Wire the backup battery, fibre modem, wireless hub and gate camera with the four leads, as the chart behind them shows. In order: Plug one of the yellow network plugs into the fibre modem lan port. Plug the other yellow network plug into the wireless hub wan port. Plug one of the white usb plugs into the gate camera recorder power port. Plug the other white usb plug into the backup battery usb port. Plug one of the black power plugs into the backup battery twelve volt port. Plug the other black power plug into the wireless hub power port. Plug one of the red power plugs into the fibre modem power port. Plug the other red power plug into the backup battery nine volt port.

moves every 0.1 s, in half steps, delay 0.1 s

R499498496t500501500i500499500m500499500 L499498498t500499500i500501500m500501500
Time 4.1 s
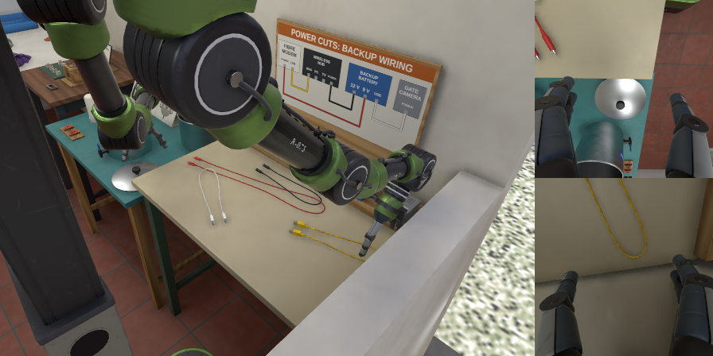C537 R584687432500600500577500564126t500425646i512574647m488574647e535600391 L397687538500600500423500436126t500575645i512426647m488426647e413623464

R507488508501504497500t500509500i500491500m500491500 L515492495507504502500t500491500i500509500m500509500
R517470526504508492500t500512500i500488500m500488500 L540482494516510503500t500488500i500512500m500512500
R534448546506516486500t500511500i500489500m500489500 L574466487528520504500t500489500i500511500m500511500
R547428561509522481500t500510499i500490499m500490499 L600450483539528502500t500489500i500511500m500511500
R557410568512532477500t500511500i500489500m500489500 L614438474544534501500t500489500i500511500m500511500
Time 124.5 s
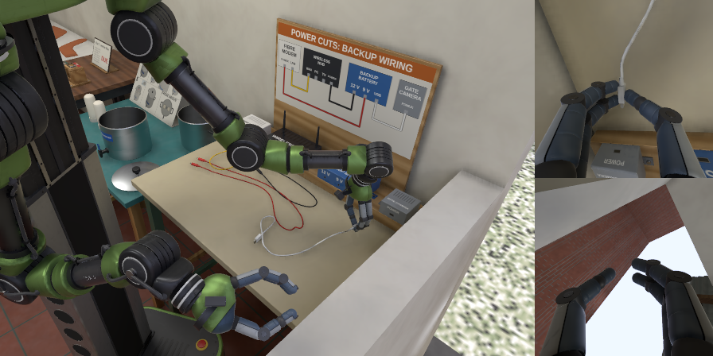C537 R513632344599508508497447585022t500480646i512519647m488519647e382655377 L572698457504599486464515592004t500508644i512485647m488489648e491638466

L472540517546524494500
L479532513536518493500
L486528509522512495500
L493526504
L496524501
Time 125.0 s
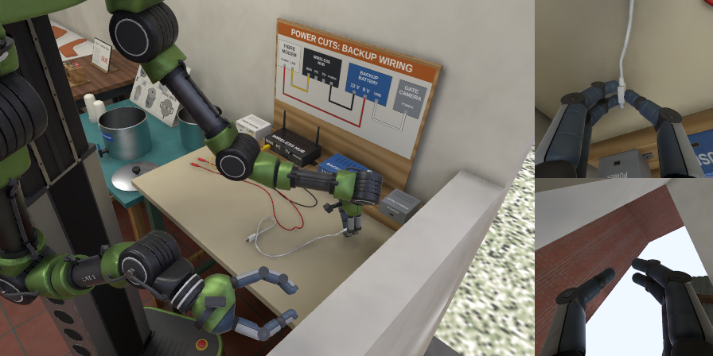C537 R513632344599508508497447585022t500480646i512519647m488519647e382655377 L568705460507599508476494597004t500508644i512485647m488489648e486641462

L498520501
hold
Lt500492496i500506498m500508497
Lt500497499i500502499m500503499
Lt500501500i500499500m500499500
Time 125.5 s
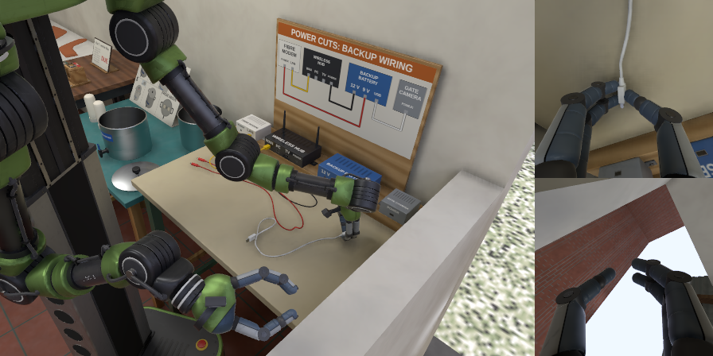C537 R513632344599508508497447585022t500480646i512519647m488519647e382655377 L568708460507599509476493597004t500508644i512485647m488488648e486641462

Lt500502500i500498500m500498500
Lt500503500i500497500m500497500
Lt500504500i500496500m500496500
Lt500508501i500495500m500494499
Li500497500m500496499
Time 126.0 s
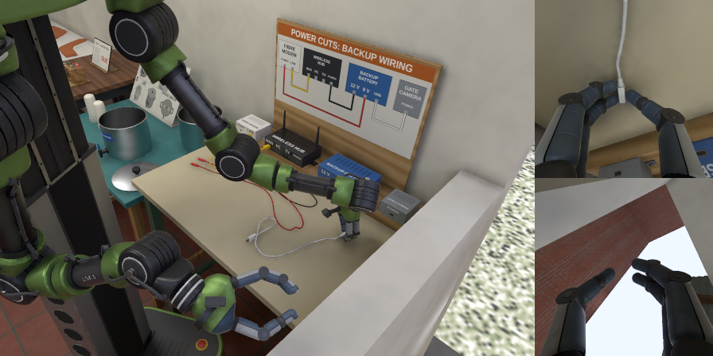C537 R513632344599508508497447585022t500480646i512519647m488519647e382655377 L568708460507599509476493597013t500512645i512481647m488484648e486641462

Lm500498499
hold
Lt500501500
Lt500501500
hold
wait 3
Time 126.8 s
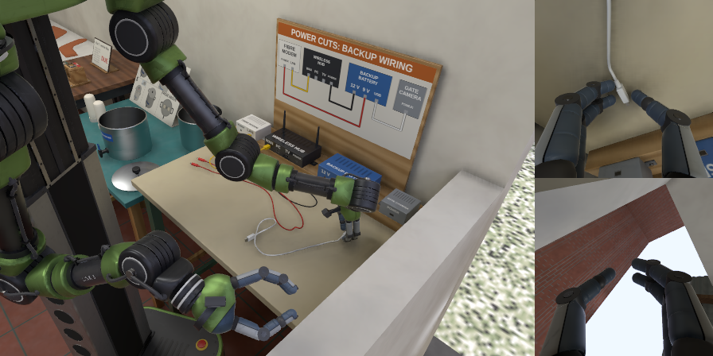C537 R513632344599508508497447585022t500480646i512519647m488519647e382655377 L568708460507599509476493597021t500519645i512479647m488482647e486641462

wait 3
L497500499500490500500
L497502497500482500500
L496504495500476500500
L496504495500474500500i500499500
L496506495500472500500i500497500
L496506495500474500500
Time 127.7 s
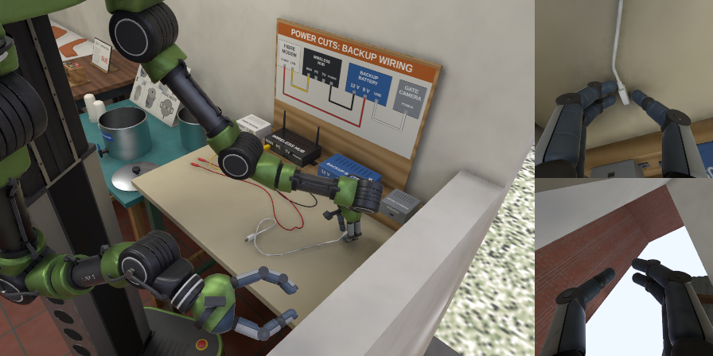C537 R513632344599508508497447585022t500480646i512519647m488519647e382655377 L568709460506599510463493593020t500519645i512482646m488482647e489638461

L496504495500482500500i500494501
Li500493502
Li500492503m500499500
Li500492503
Li500491503
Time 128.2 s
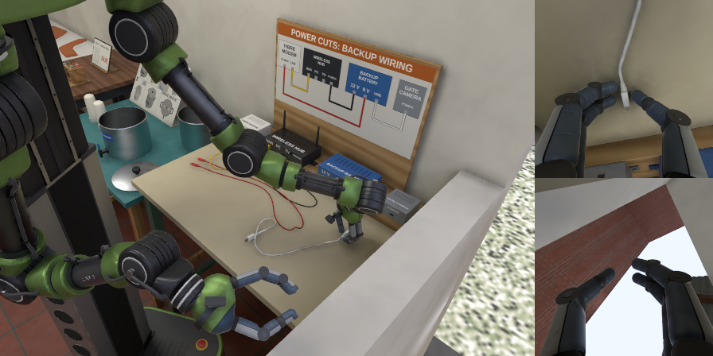C537 R513632344599508508497447585022t500480646i512519647m488519647e382655377 L567709459505599510454493589020t500519645i512483645m488482647e491637461

Lt500495500i500500502m500505500
Li500501502m500505500
Lt500495500i500501502m500505500
L496504501t500495500i500502501m500505500
Lt500495500i500502501m500505500
L497504503501500502500t500495500i500503501m500505500
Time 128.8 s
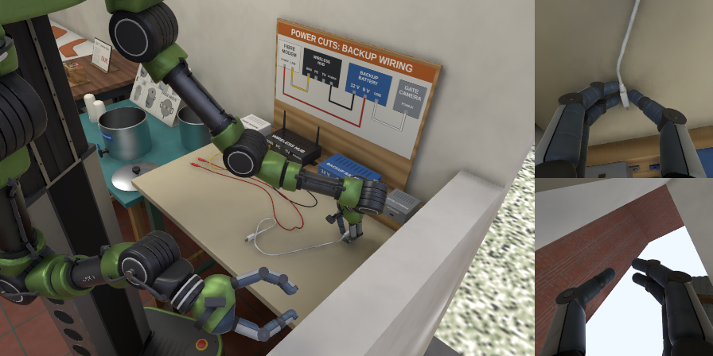C537 R513632344599508508497447585022t500480646i512519647m488519647e382655377 L568709458505599510454493589009t500513646i512485646m488488647e491637460

Lt500499500m500505500
Lt500498499i500499500m500502499
L495506504t500494497i500502499m500504497
Lt500490495i500504498m500506496
Lt500489495i500507498m500508496
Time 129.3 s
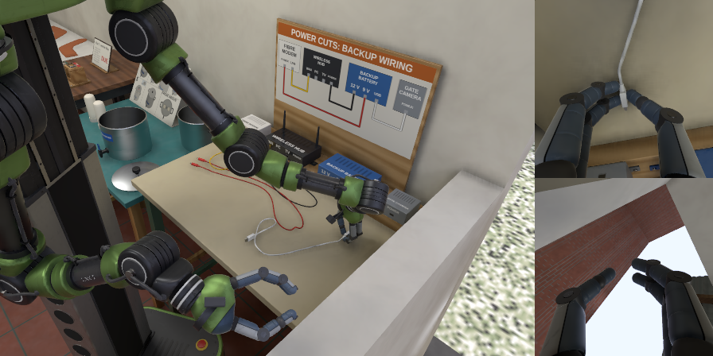C537 R513632344599508508497447585022t500480646i512519647m488519647e382655377 L568709458504599510454493589006t500510645i512486645m488490647e492636460

Lm500509497
hold
hold
L496498501
L496494501
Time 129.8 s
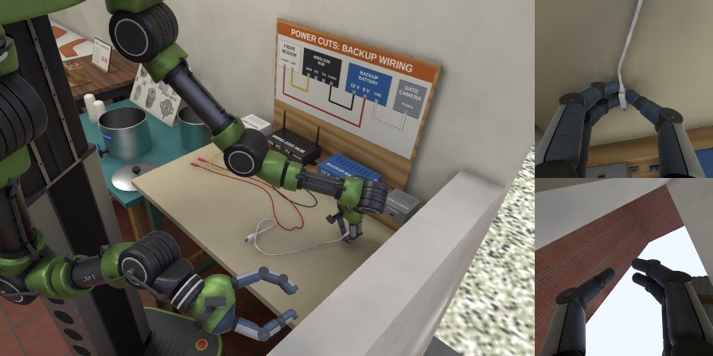C537 R513632344599508508497447585022t500480646i512519647m488519647e382655377 L568709459504599510454493589004t500509644i512486645m488490647e492636460

L496488501
L496482501
L498476501
L502470499497500499500
L517460495481496493500
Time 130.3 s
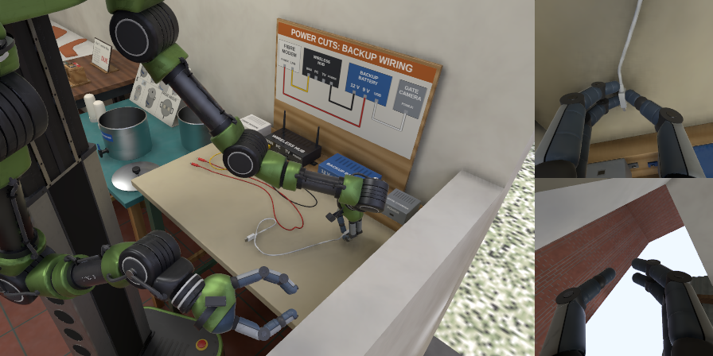C537 R513632344599508508497447585022t500480646i512519647m488519647e382655377 L567706459504599510454493589004t500509644i512486646m488490647e491637461

L535450491461494489500
L551442488443496485500
L557436488433502479500
L556438491429508474500
L550444492428512471500
